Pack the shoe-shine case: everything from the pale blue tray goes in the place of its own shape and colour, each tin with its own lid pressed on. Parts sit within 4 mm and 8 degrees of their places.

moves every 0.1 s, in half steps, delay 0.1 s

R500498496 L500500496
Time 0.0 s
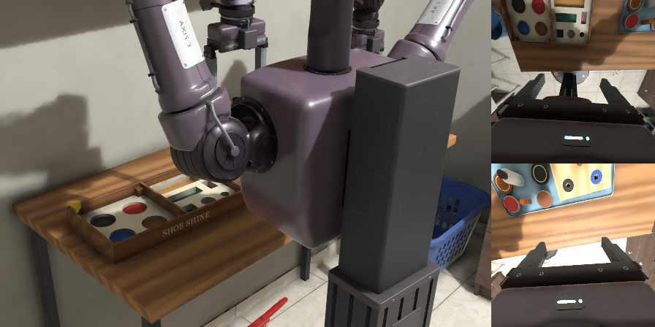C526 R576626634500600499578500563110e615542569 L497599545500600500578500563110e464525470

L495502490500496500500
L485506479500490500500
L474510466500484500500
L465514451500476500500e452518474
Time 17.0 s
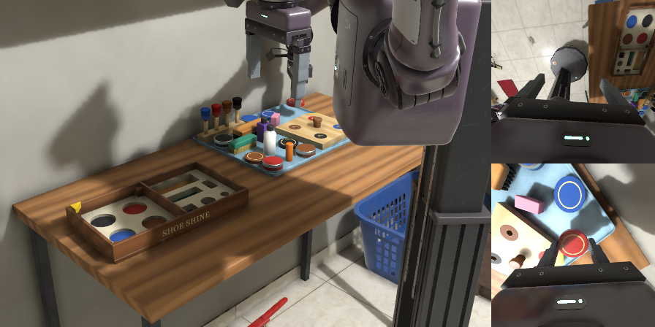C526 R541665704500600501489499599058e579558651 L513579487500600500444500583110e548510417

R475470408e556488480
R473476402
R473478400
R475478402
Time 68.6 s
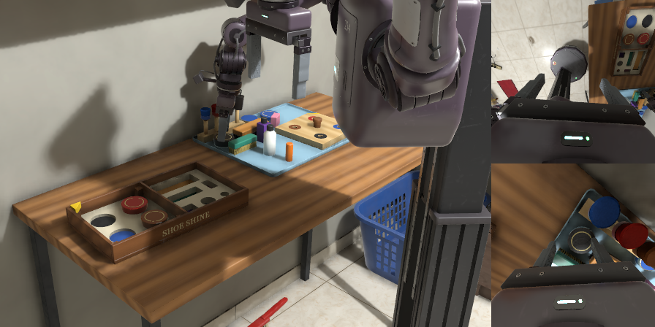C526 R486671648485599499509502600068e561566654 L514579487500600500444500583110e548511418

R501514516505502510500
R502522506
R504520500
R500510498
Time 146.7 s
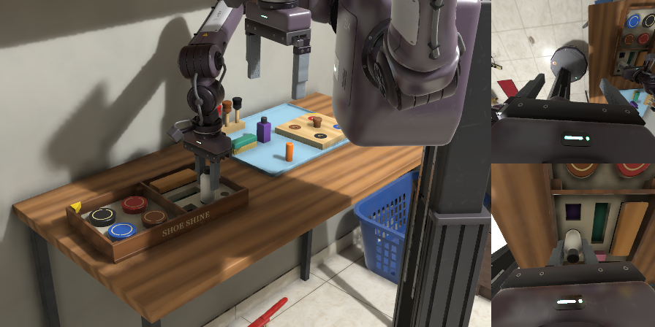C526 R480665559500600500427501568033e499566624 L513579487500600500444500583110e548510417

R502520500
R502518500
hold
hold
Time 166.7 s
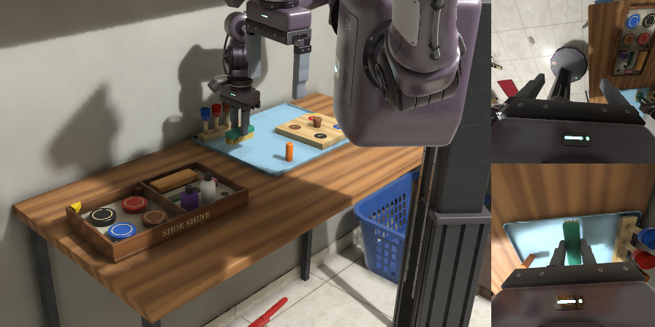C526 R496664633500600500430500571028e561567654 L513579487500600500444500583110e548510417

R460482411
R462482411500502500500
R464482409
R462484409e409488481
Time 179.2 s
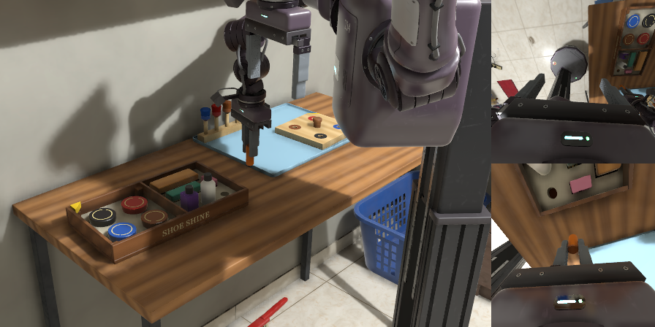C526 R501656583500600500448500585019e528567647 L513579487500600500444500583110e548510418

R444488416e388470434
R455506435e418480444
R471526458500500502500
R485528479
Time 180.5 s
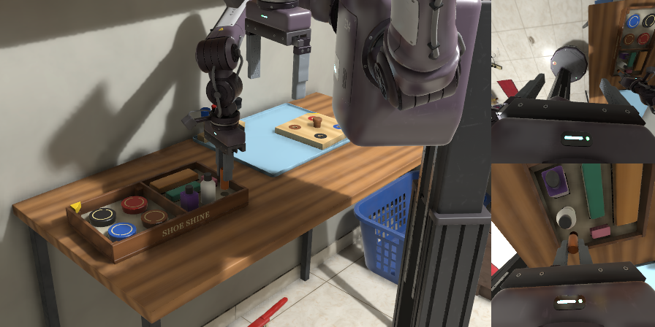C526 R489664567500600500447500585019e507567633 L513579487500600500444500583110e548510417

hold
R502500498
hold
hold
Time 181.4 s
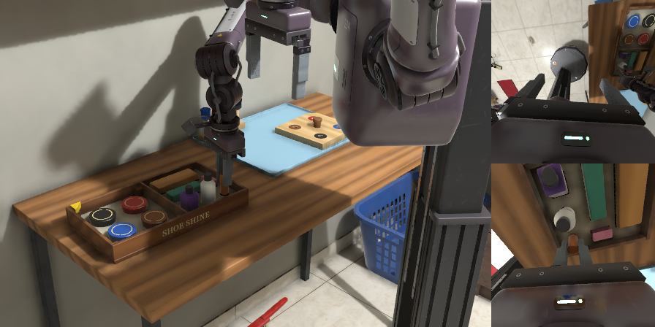C526 R489667567500600500447500585019e507568633 L513579487500600500444500583110e548510417

R502520500
R500518500
R502510500
hold
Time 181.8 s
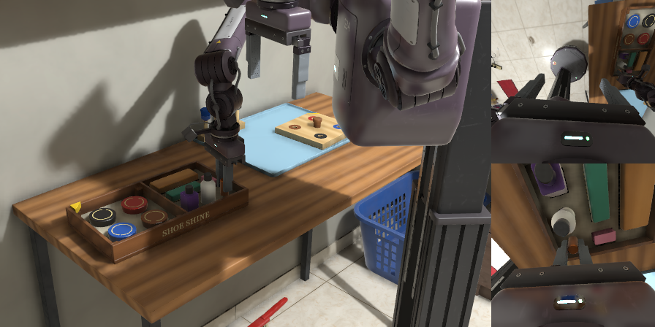C526 R489671568500600500447500585019e507570632 L513579487500600500444500583110e548510417

hold
R502500498500500500515
hold
hold
hold
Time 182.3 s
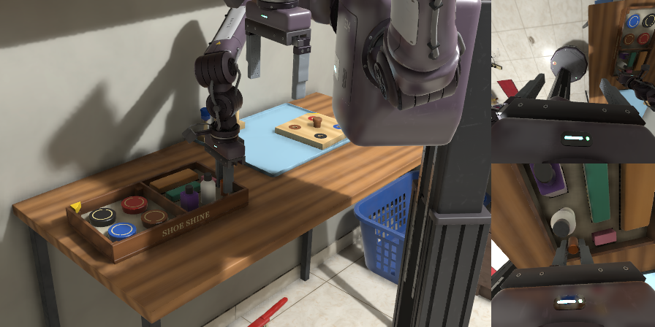C526 R489671567500600500447500585034e507570632 L513579487500600500444500583110e548510417

hold
hold
R502490500
R502472500
R502454502e504474504
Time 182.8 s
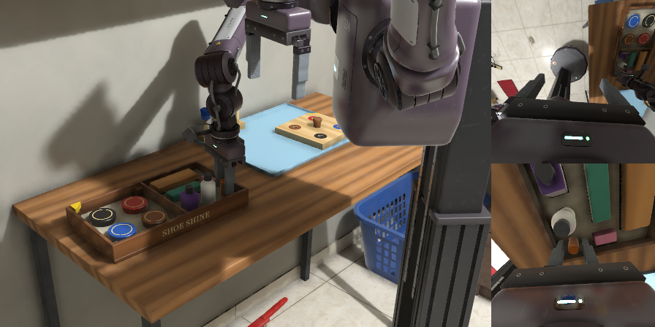C526 R489670567500600500447500585034e507569633 L513579487500600500444500583110e548510417

R504440504
R518446523
R536470553500502500500
R549490576500504500500
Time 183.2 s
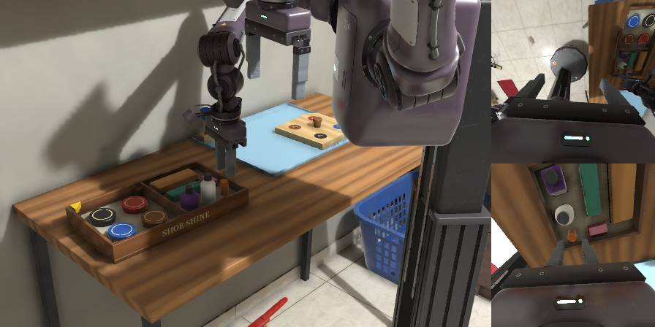C526 R492659571499600500447500585034e515564639 L513579487500600500444500583110e548510417

R556496586
R560498591500502500500
R560500591500504498500
R560500589502504498500
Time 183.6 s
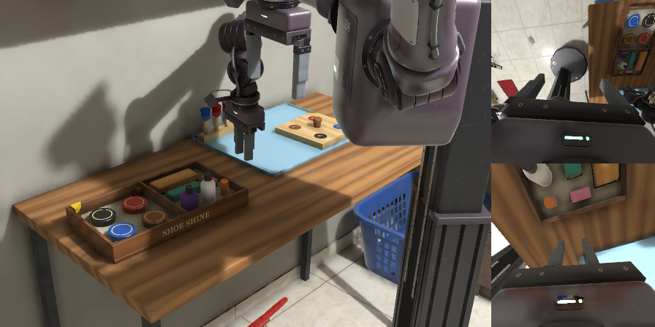C526 R502658589499600499449500586034e536565650 L513579487500600500444500583110e548510417

R558498588502504500500e652514511
R558498588500504500500e651508495
R560500589500504500500e636484482
R560500591502504500500e612460470
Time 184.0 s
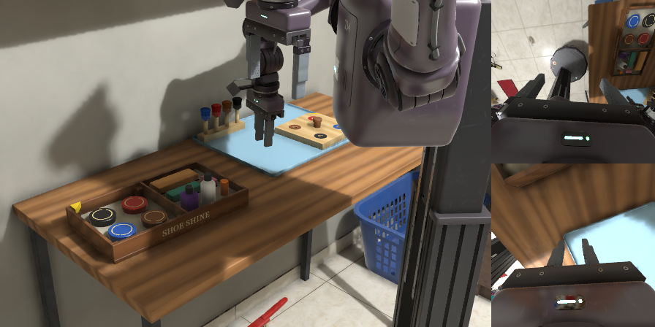C526 R517658611500600499452501588034e577566651 L513579487500600500444500583110e548510418

R557498592
R557496592502502500500
R558498588502504500500
R558500588e559484462
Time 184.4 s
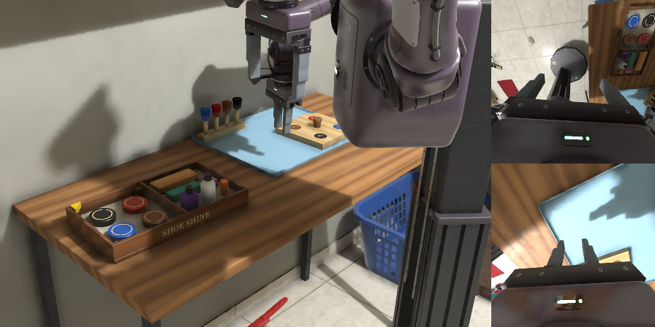C526 R529658632500600500454500589034e598559642 L513579487500600500444500583110e548510418

R558498590500504500500e549490465
R558498590500504500500e538490471
R560498589e524488478
R560500589502502500500e517488483
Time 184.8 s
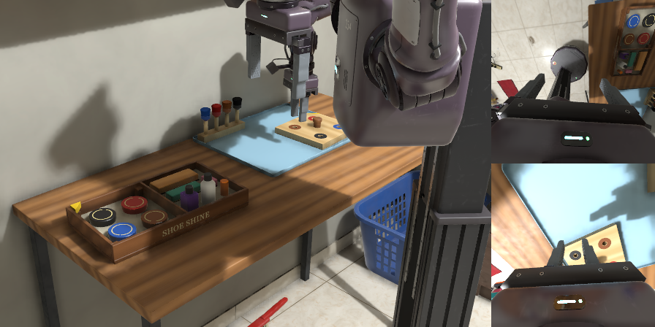C526 R542658653500600499456500590034e607556636 L513579487500600500444500583110e548510418

R558498588502504500500e509492491
R551508576e502498498
R538528555500502500500
R522534532
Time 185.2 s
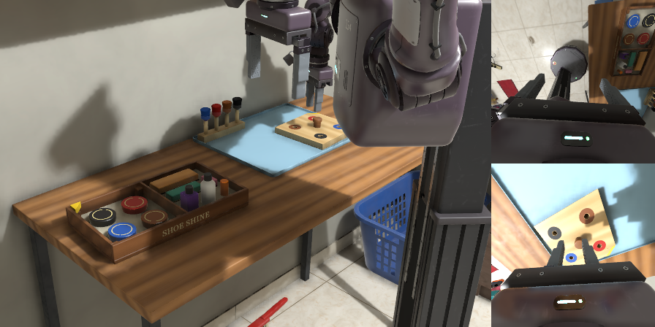C526 R554660671500600500458500591034e607556635 L513579487500600500444500583110e548510418

R509524513
R502512500
R502504496
R500500498502502500500
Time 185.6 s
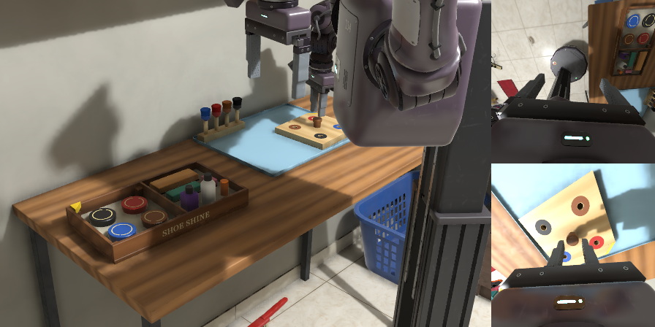C526 R555665674500600500458500591034e606557636 L513579487500600500444500583110e548510417

hold
hold
hold
R502514496500498500500
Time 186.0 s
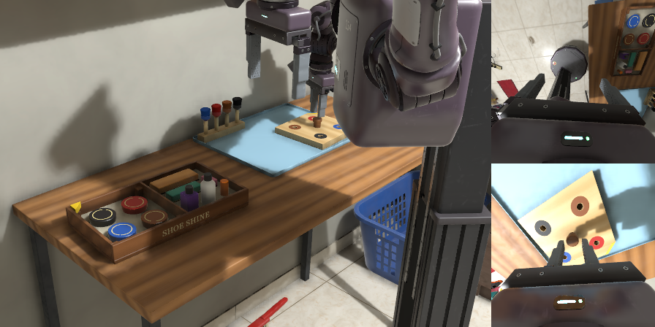C526 R555665674500600500459500591034e606557636 L513579487500600500444500583110e548510418

R502528496
R502532498
R502530498
R502522498
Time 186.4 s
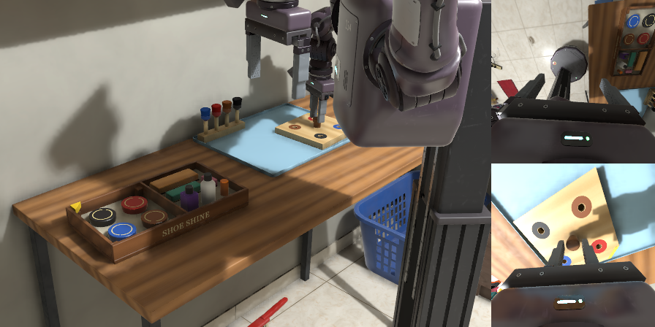C526 R555671674500600500458500591034e604559638 L513579487500600500444500583110e548510418

R502512498
hold
hold
hold
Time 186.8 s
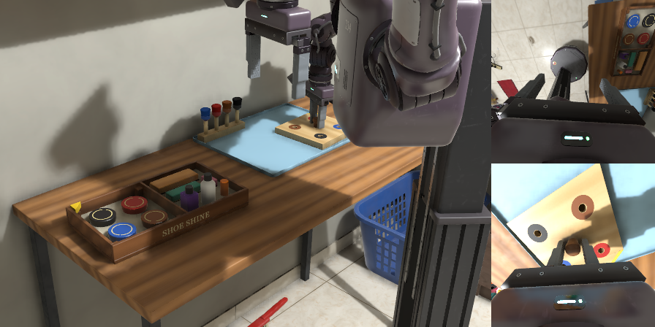C526 R555674674500600500458500591034e604560639 L513579487500600500444500583110e548510418

R502498498500500500466
hold
hold
hold
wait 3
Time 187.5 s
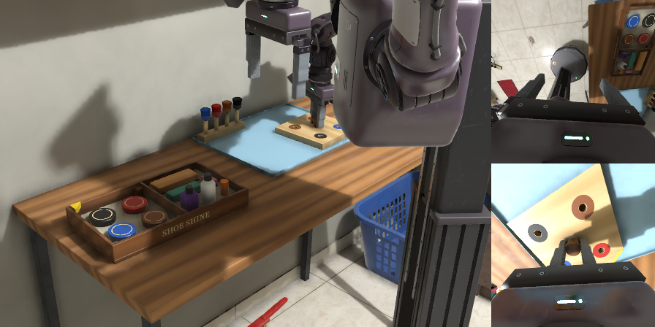C526 R555674674500600500458500591027e604560639 L513579487500600500444500583110e548510418

hold
R502488498
R502468498e511492491
R493456489500498500500e511490491
R482452475500492500500e507486492
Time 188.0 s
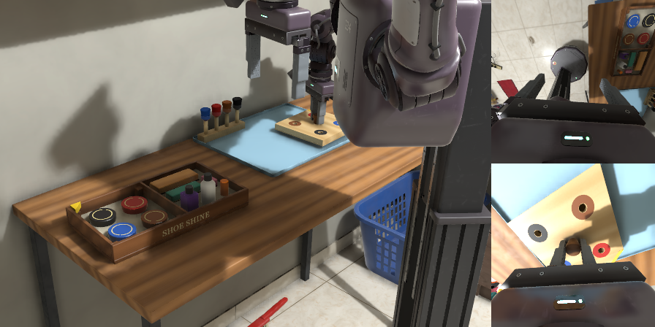C526 R555668673500600500458500591027e605558637 L513579487500600500444500583110e548510418

R463460455500486500500e500488498
R447472434500480500500e496496504
R435478425500476500500
R431480423500476500500
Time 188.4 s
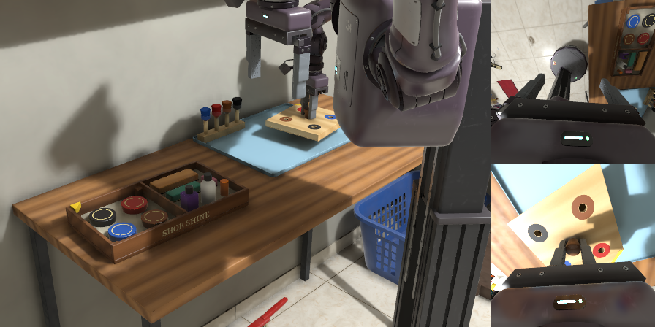C526 R543662660500600500445500583027e604557638 L513579487500600500444500583110e548510418

R434482421500476500500
R432480419500476502500e464512525
R434480419500476502500e454518529
R434480421500476500500e441518534
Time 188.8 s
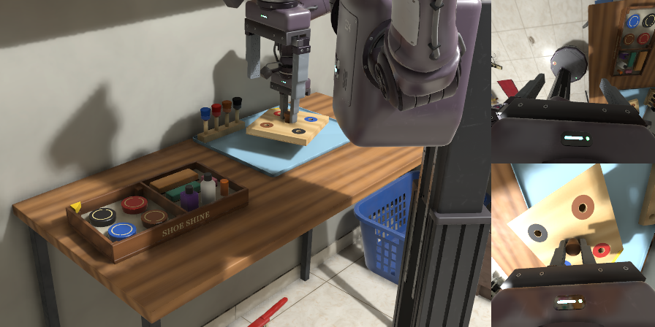C526 R528658643500600501430499572027e595559644 L513579487500600500444500583110e548510418

R433478423498476500500e421502536
R433480423498476500500e413502534
R434482421500476500500e409512532
R436482419500476500500
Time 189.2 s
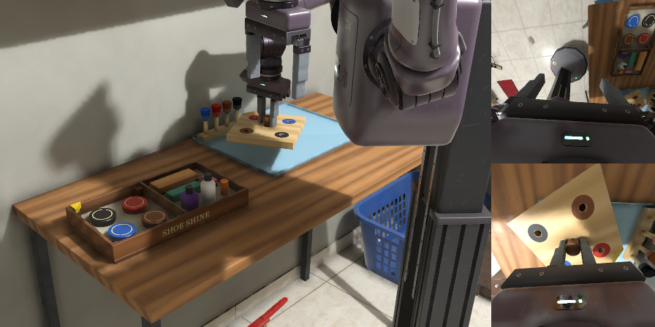C526 R513654625501600500418500557027e576561651 L513579487500600500444500583110e548510417

R434478421500476502500
R436480421500474500500
R434478421500474500500
R432480419498476502500
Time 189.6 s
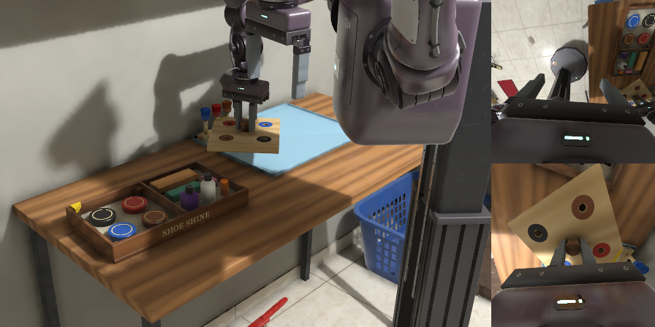C526 R498650608500600500408500540027e552565653 L513579487500600500444500583110e547510417

R434482419498476502500e385508478 Le498502502
R434482421500476500500e384492466 Le498504502
R434482421500476502500e385474456 Le498504502
R434488421500476502500e392460446 Le506498502
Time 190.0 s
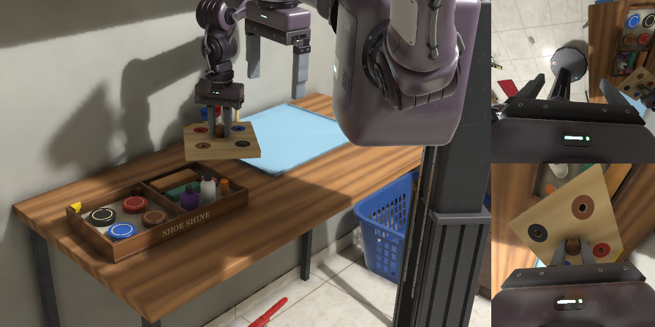C526 R482647590500600500403500523027e526563646 L513579487500600500444500583110e547510417

R434490421500476502500e400452435
R434492421500476500500e407446425
R434494421500474500500e416454418
R432496421500474502500e426474416
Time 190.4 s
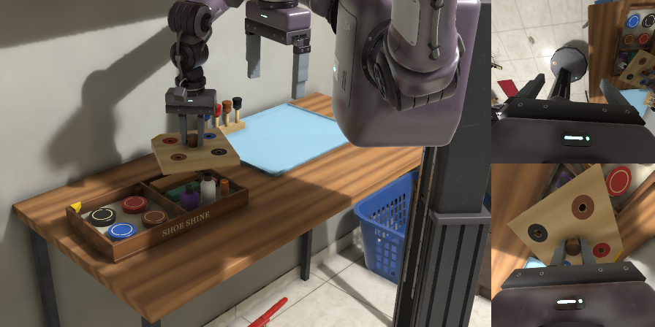C526 R467646573501600500400501503027e506553630 L513579487500600500444500583110e548510418

R434496421500476502500
R434496421500476502500
R434498421500474502500
R434500421500476502500
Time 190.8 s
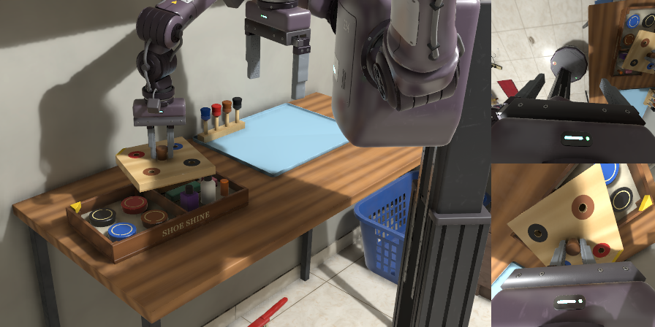C526 R453646557500600500401500486027e495551616 L513579487500600500444500583110e548510418

R435508425500478502500
R443524432500478500500
R458540449500484500500
R480552476500492502500
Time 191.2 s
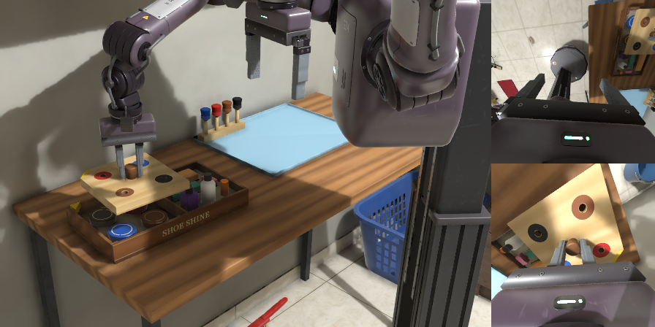C526 R439651540501600500405501469027e487554594 L513579487500600500444500583110e549510418

R494546496
R502528504
R504510504
R504502504
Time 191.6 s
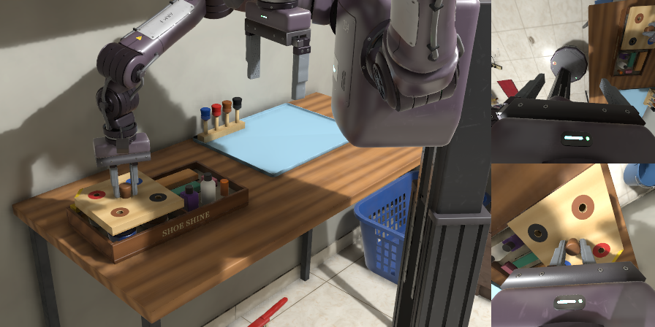C526 R437659539500600500405500467027e485560588 L513579487500600500444500583110e549510417

hold
hold
hold
hold
hold
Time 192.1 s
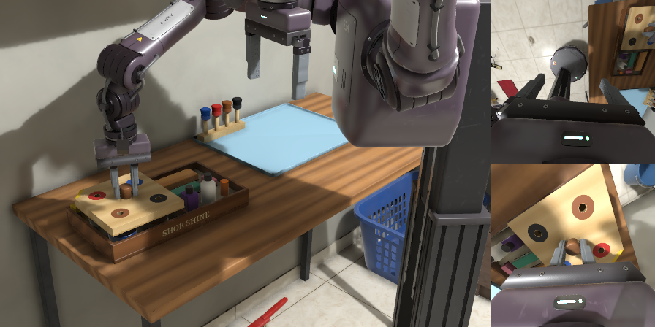C526 R437660539500600500405500468027e485560588 L513579487500600500444500583110e549510417

hold
R502496502
R502496504
hold
R504498502
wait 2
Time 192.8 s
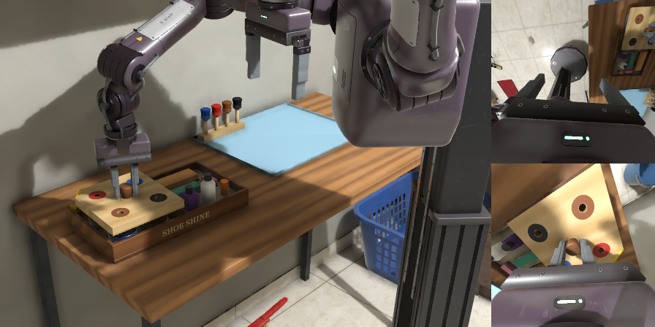C526 R437660539500600500405500468027e485560589 L513579487500600500444500583110e549510417

R504500500
R504504500
R502504500
hold
hold
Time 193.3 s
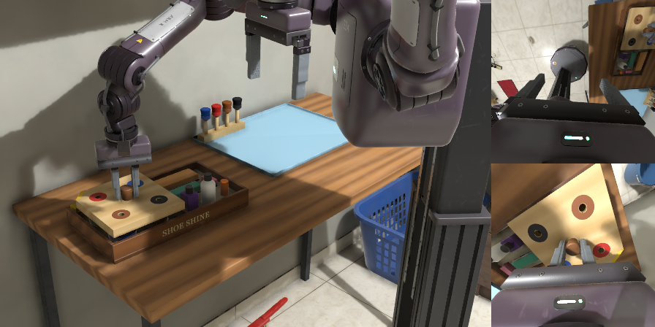C526 R437661539500600500405500468027e485561588 L513579487500600500444500583110e549510417

hold
R502506502
R502518502
R502520500
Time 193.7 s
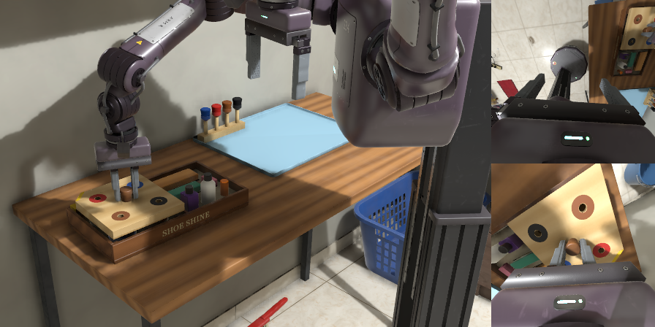C526 R437663539500600500405500468027e485562588 L513579487500600500444500583110e549510417

R504516500
R504508502
hold
hold
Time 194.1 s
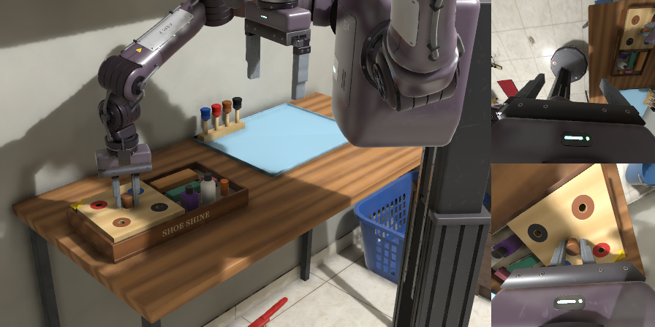C526 R437666539500600500405500468027e485564588 L513579487500600500444500583110e549510417

R502498502500498500510
hold
R502498500500500500500
hold
hold
